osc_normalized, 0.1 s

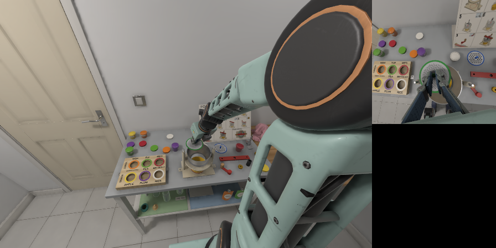R 490 11 1078, 44 12 -89, 27 -96 0, 11. Base. Camera 6 124 1557, 80 -10 -59, -13 -99 0

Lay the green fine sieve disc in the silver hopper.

[-0.038, -0.043, -0.121, -0.005, 0.005, -0.018, 0.99, 0.000, 0.000, 0.000]
